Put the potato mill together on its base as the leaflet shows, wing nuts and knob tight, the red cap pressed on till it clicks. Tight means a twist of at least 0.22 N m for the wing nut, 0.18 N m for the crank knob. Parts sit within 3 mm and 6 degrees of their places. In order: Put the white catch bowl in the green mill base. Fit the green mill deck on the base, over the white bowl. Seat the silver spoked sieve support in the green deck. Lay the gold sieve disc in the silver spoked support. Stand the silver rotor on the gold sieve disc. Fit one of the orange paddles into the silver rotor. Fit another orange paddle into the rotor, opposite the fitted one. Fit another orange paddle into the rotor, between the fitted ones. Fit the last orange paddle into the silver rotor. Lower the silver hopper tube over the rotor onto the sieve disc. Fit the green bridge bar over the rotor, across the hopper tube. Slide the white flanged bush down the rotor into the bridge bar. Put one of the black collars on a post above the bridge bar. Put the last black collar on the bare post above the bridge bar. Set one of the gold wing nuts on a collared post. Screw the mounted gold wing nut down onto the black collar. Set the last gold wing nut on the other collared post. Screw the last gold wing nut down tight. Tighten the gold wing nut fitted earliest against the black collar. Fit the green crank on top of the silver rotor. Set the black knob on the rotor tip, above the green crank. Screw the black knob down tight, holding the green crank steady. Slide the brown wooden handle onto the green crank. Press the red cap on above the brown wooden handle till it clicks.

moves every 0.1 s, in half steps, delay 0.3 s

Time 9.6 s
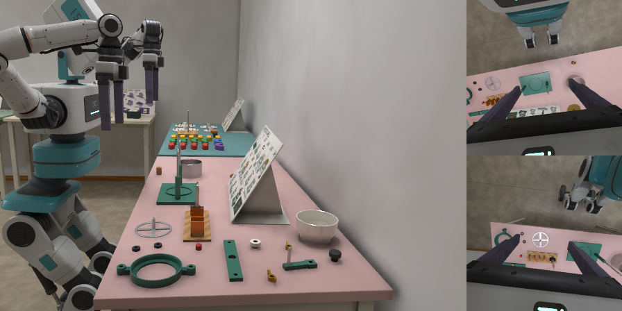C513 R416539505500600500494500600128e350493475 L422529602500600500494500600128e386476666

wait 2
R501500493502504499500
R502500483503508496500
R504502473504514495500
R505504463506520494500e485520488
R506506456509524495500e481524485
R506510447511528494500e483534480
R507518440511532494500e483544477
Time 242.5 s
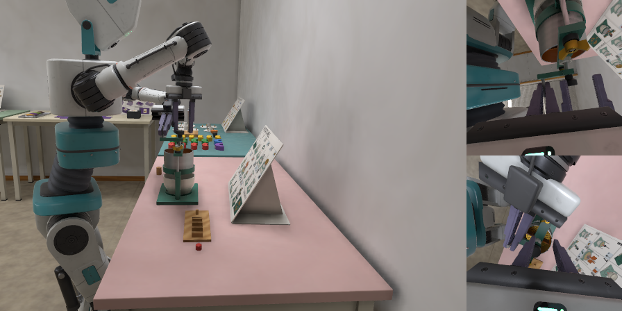C513 R455556593500600500592501540046e471477520 L436555578501539408600500501007e375525685

R515500469
R510500468
R508500469
R506500468
R493500470
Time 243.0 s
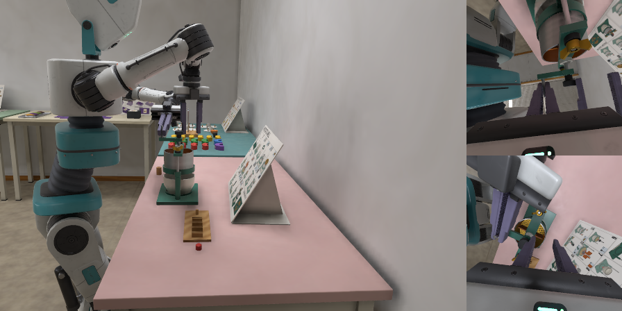C513 R462557590500600501592500540046e473479515 L436555578501539408600500501007e375525685

R481500472
R468500478
R460500485e494488497
R455502497
R454502511
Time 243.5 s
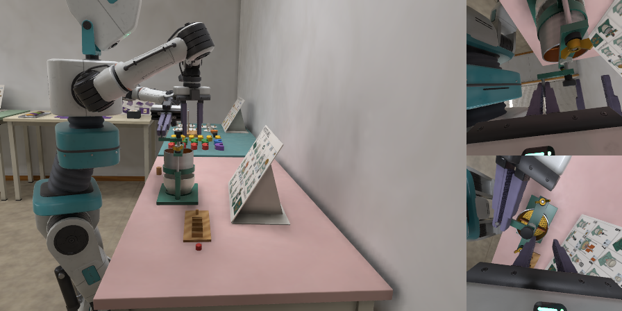C513 R463556582501600501592498540044e473478508 L435555578500539408600500500007e375524685

R464502526
R473502535
R468502530
R461502525507502505474
R468502521
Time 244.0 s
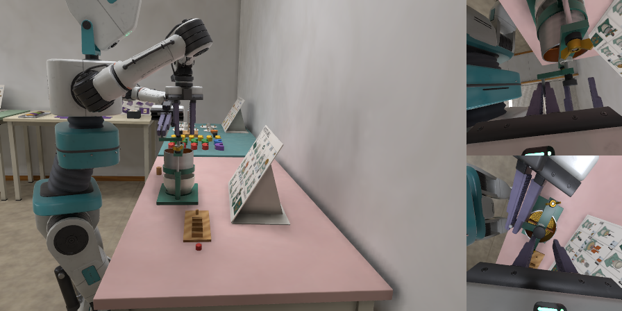C513 R457556580502600499591499540045e472476510 L435555578501539408600500501007e375525685

hold
hold
hold
hold
hold
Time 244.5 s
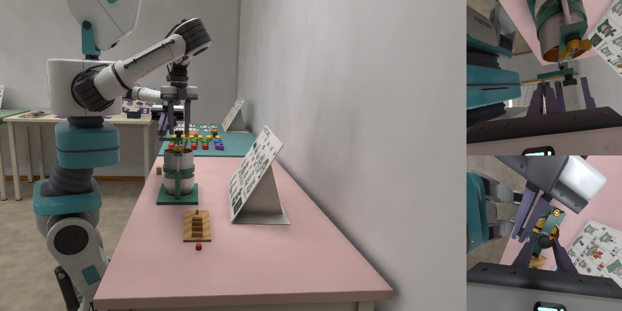C513 R451557584501600499591500541046e471476513 L436555578501539408600500501007e375525685

hold
R500500500500538500500
R500500500500576500500e485476501
R499500503500592500500
R501500506503596501500
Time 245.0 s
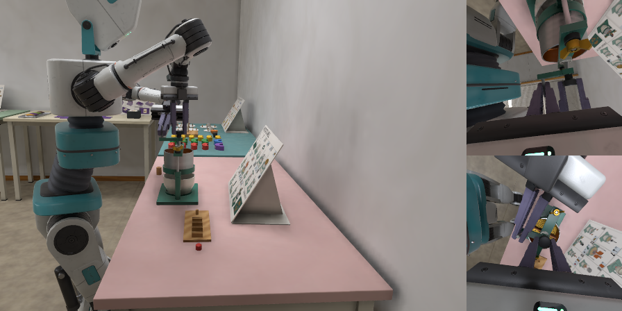C513 R451557584500600500592500540030e471476512 L436555578501539408600500501007e375524685

R503500505503596501500e479470502
R501500502500596500500
R498500501500596500500
R496500500500596500500
R494500497501596502500
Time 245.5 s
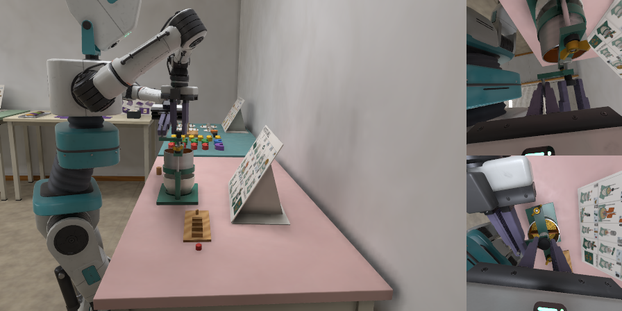C513 R451556584500600500593500464030e467469513 L436555579500540408600500501007e375524685

R494500501501596502500e468468508
R492500502501596502500
R494500506501596502500
R494500506503596501500
R495500507503590501500
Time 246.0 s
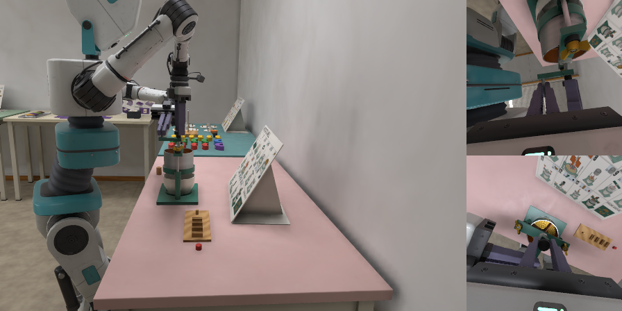C513 R452556583501600500540499408031e460461514 L435555579500540408600500500007e375524685

R497500508503558501500
hold
R501500506503508501500
hold
hold
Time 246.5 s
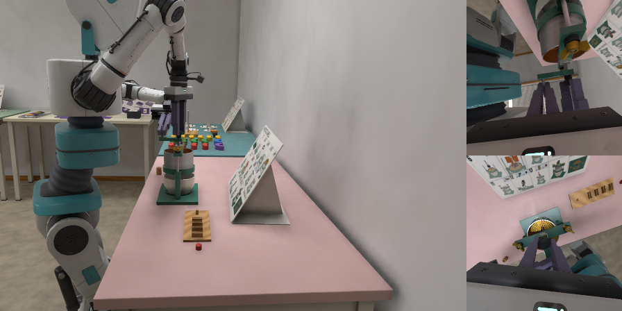C513 R451557583501600499461499408030e452455517 L435555579500540408600500501007e375524685

R500500500500500500500
hold
hold
hold
R500500500500500500500
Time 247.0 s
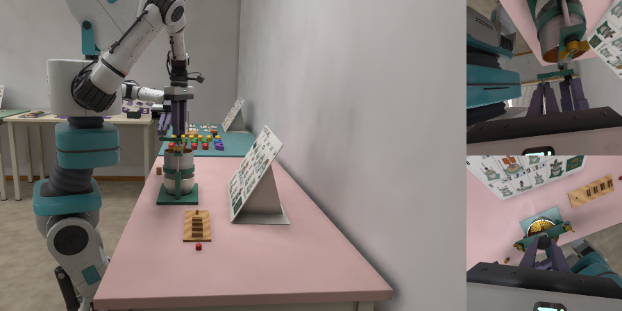C513 R451557583500600499458499409030e452455517 L436555579501540408600500501007e375524685

hold
hold
hold
R500500500500502500515
hold
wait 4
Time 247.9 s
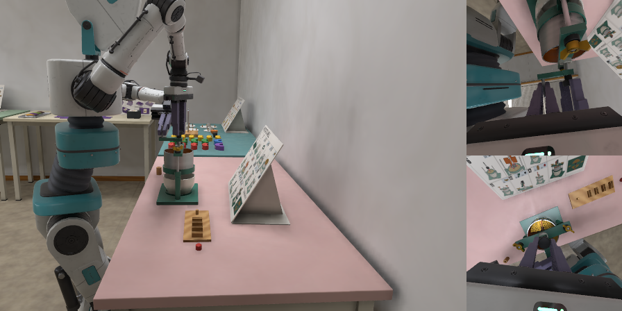C513 R451557583501600499459499409030e452454516 L436555579501540408600500501007e375524685

hold
hold
R501500502501474502495
R501500506503442501500
R502500504500428500500
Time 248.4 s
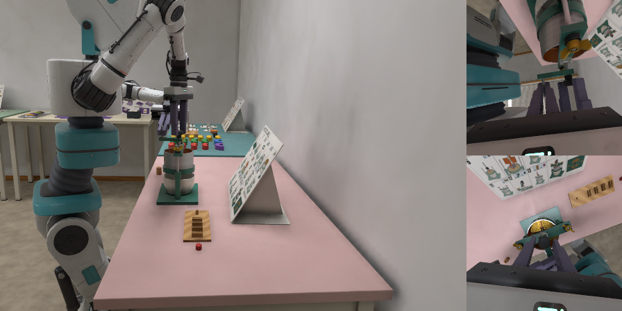C513 R451557583501600499458499409045e452454517 L436555578501539408600500501007e375524685

R500502500500432500500
R500502500500458500500
hold
hold
R500500500500500500479
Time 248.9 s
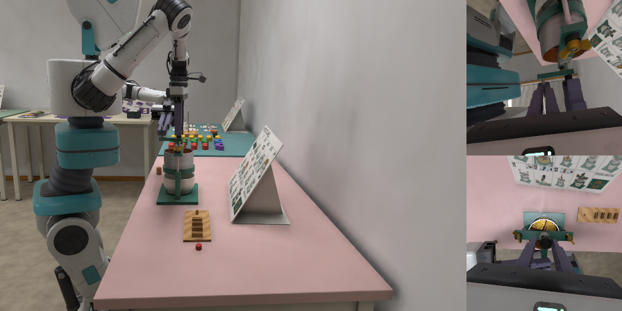C513 R451557584500600500505500400040e458459515 L436555578501539408600500501007e375525685

hold
hold
hold
hold
hold
R501500502501508502500
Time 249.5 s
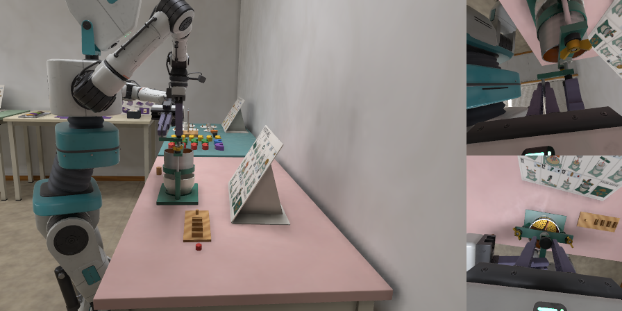C513 R451557584500600500512499401035e458460515 L436555578501539408600500501007e375525685

R501500502501538502500
R499500503500570500500
R497500504500586500500
R498500505502590499500
R501500506503592501500e457470513
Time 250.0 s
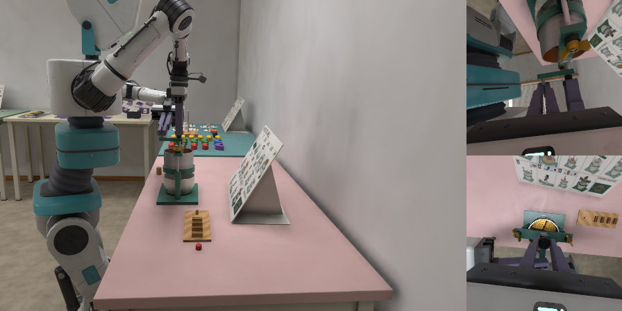C513 R451557583500600499501499400030e458459515 L436555578500539408600500500007e375525685

R501500506503592501500
R503500505502592499500
R502500504502586499500
R504500503502556499500
hold
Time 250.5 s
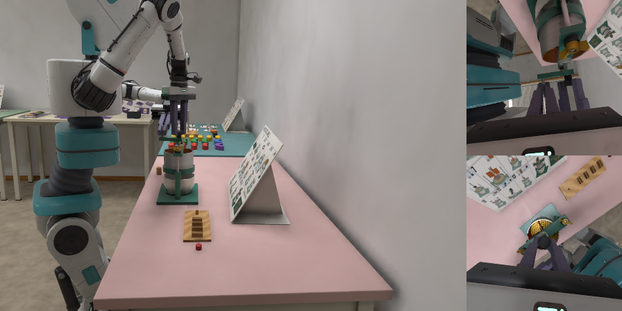C513 R451557583500600499429499429031e448452518 L436555579501540408600500501007e375524685

hold
R503500501500506500515
hold
hold
hold
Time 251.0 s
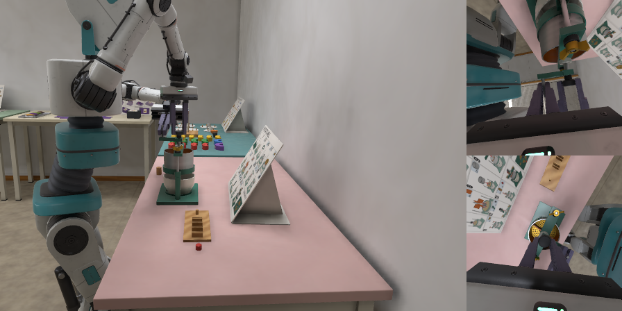C513 R451557584500600499408500461030e442449521 L436555579501540408600500501007e375524685

hold
hold
hold
hold
R500500500500458500495
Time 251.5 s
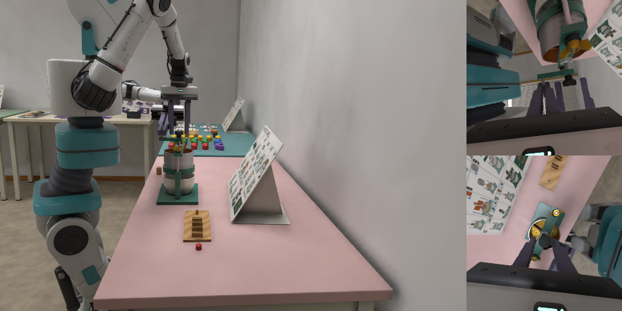C513 R451557584500600499407500463045e442449521 L436555578501539408600500501007e375525685

R500500500500414500500
R501500497501400502500
R502500499501400502500
R500500500502402499500
R500500500502408499500
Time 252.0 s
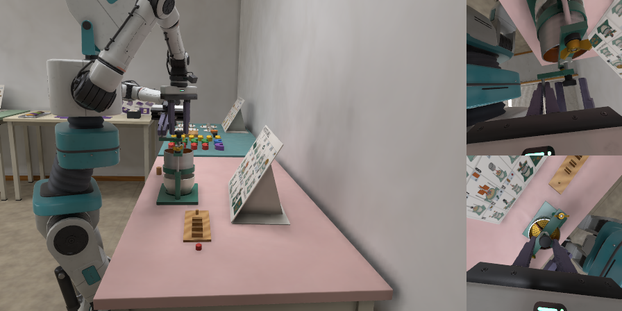C513 R451557584500600499423500436045e446451519 L436555578501539408600500501007e375525685

R500502500500442500500
hold
hold
R502500499500502500479
hold
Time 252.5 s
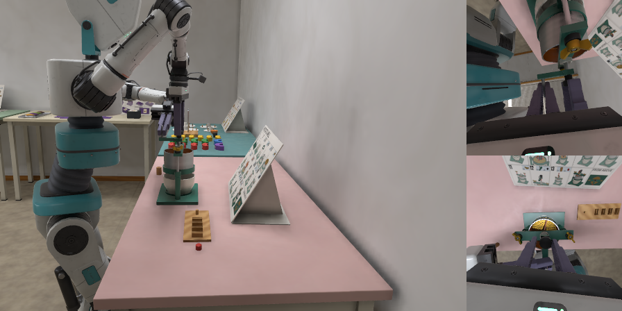C513 R451557584500600500495500400040e457458515 L436555578501539408600500501007e375525685

R500500500500500500500
hold
hold
R501500502
R501500502500506500500
R501500502500536500500
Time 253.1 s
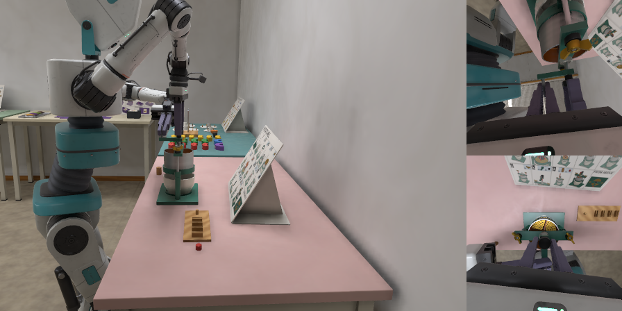C513 R451557584500600500496500400030e457459515 L436555578501539408600500501007e375525685

R499500503500570500500
R500500504500588500500
R500500504502592499500
R502500504502590499500
R503500505503590501500
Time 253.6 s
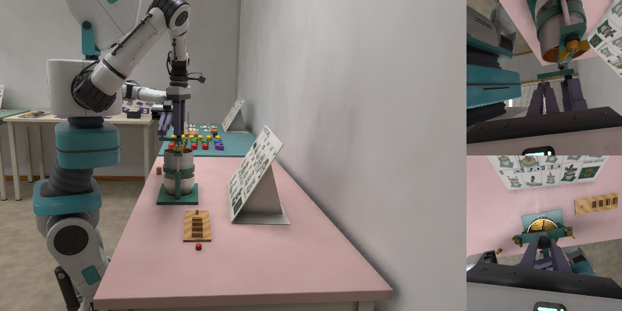C513 R451557583500600499472499404031e454456516 L436555579500539408600500500007e375524685

R502500504503592501500
R504500503502586499500
R501500502500556500500
hold
R502500499500508500500
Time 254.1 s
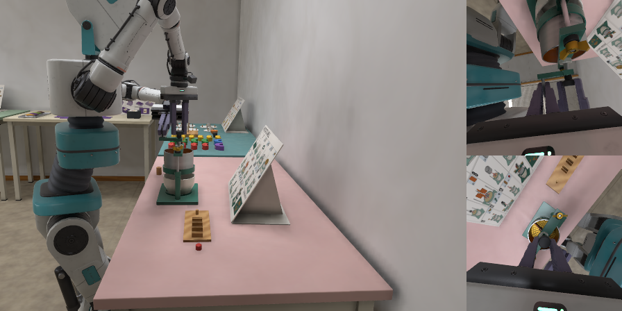C513 R451557584500600500411500455031e445450520 L436555579501540408600500501007e375524685

L502502490
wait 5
R504500498
hold
hold
R504500498500506500515
hold
hold
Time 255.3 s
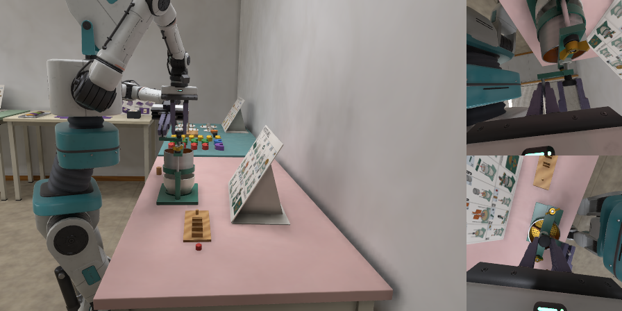C513 R451557584500600500403500476030e442449521 L436555579501540408600500501007e375524685

R501500497
hold
hold
R500500500500500500500
hold
hold
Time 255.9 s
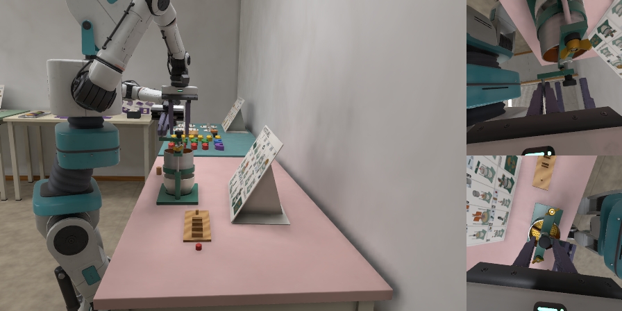C513 R451556583500600500402500478045e441448521 L436555578501539408600500501007e375525685

hold
hold
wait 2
R500478500 L502502499500500500519
R501456497
R504460482500496500500
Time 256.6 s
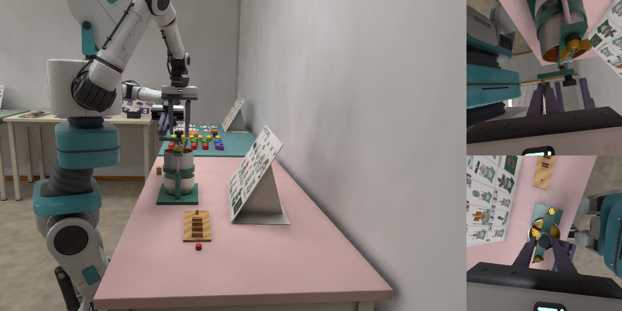C513 R451556584500600500402500478045e441448521 L436555578501539408600500501007e375525685

R512480462500492500500
R518504436500488500500
R522526414500482500500e534514419 L499498503
R526542400500476500500e565540396 L500490521
R529550392500472500496e579568379 L500484543502500499500
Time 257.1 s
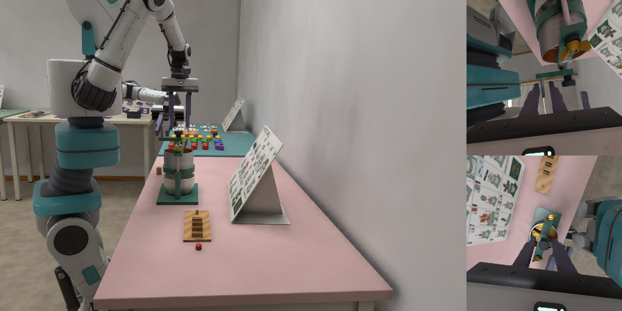C513 R453549578500600500403500474045e440447514 L436555578501539408600500501026e375525685

R530552389499470498500e571590370 L496488565506500499500
R528554390497470499500e558612365 L492502579513500500500
R529554392497470499500e538630367 L484534590528498501500
R531556391497468499500e512644369 L477564598547496503522
R531556391497468499500e484648380 L472578605560496502500
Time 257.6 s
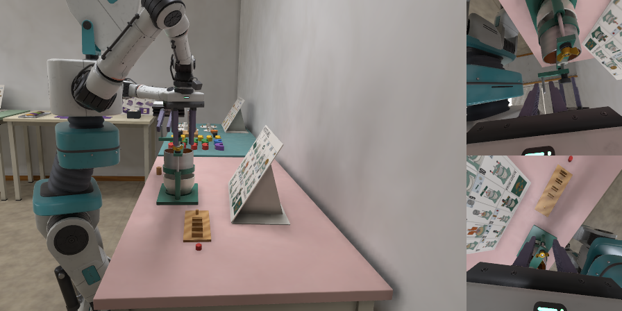C513 R460562549500600501413500451045e456461483 L435553589502542409600500501026e370523687

R531558391499468498500e454646391 L470584611567496503500
R531558391498468496500e430632406 L471586612573496505500
R532560388496470497500 L471586612573496505500
R532560388496472500500e412582440 L471584612571496506500
R530560389497474499500e412558458 L472582610566494506500
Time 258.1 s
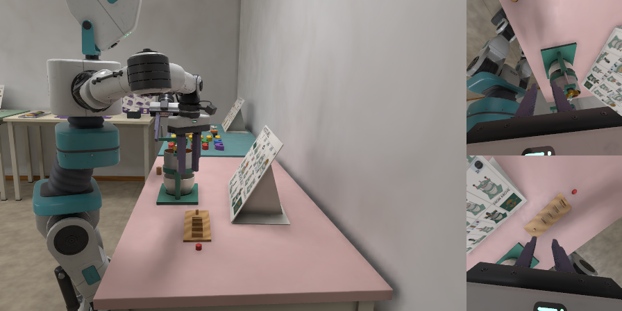C513 R469577520499600502432501427041e456501447 L428571618503580441600500506047e358514689

R529562392496476497500e414544466 L474580597554496503500
R528564395496478497500e427534477 L478574582538498503500
R526566407497482499500 L483562554522500502500
R522568421497488499500e469500492 L492548527510500502500
R514558450e492488497 L497532511
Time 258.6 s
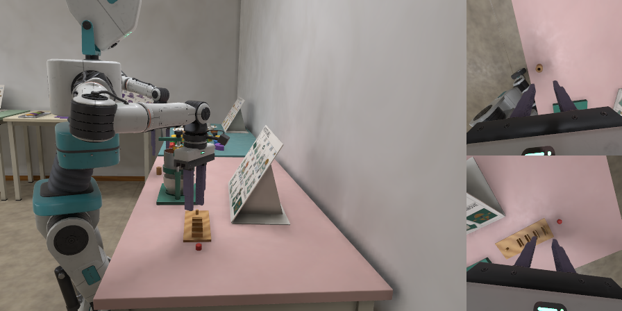C513 R477594490500600501452501412041e431523432 L421594646501600493599500510048e357512689

R508542476e504486500 L500518504
R505520493 L500510500
R502506499 L500506500
hold
R500500500
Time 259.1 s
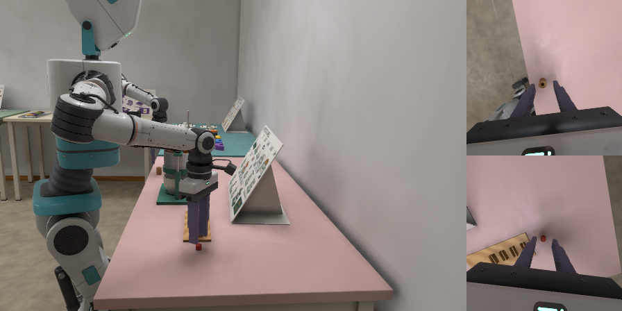C513 R481609475500600500459500409041e424523430 L419604652500600500599500510048e357515689

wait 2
L495512498
L492526497
L495532498
L497530499
L500522500
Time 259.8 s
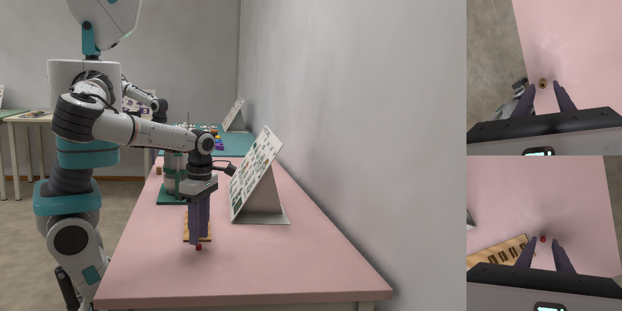C513 R481609475500600500459500409041e424523430 L418605652500600500599500510048e357516689

L500514500500500500464
L500508500
L500504500
L500502500
hold
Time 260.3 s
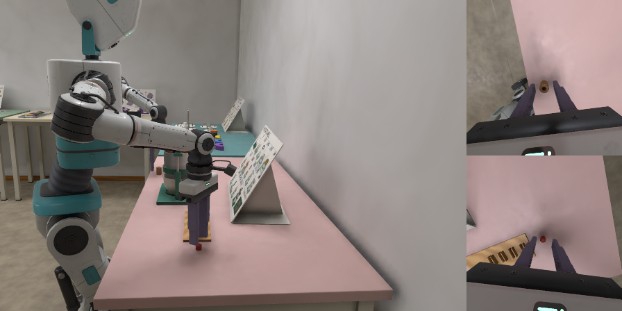C513 R481609475500600500459500409041e424523430 L418612652500600500599500510048e358519689

hold
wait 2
L500496500
L501478497
L501456493
L506434477
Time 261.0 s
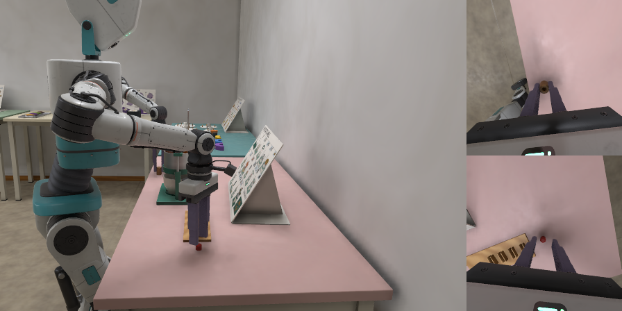C513 R481609475500600500459500409041e424523430 L418613652500600500599500510023e359519689

L512418458e523464497
L516410440
L519410429
L519412424
L520414422
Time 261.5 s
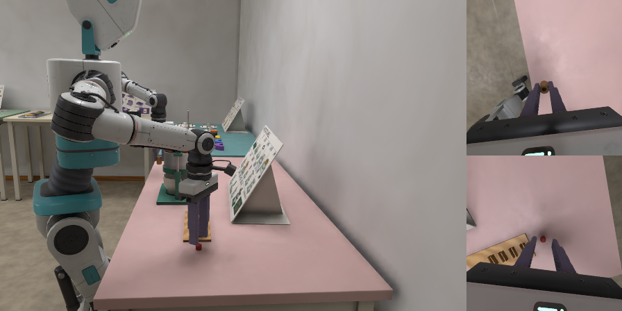C513 R481609475500600500459500409041e424523430 L420596645500600501599500510023e360514689

L519414420e566448472
L519414420e566442463
L521414419e563444457
L521416419e561446452
L521418419e559446444
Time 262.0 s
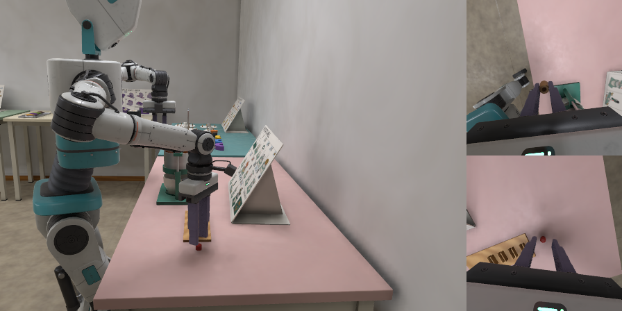C513 R481610475500600500459500409041e424523430 L425571623500600501599500510023e378501684

L521420416e556446439
L523424411e554450431
L523432406e549454426
L522450409e544462425
L519468420e536472431
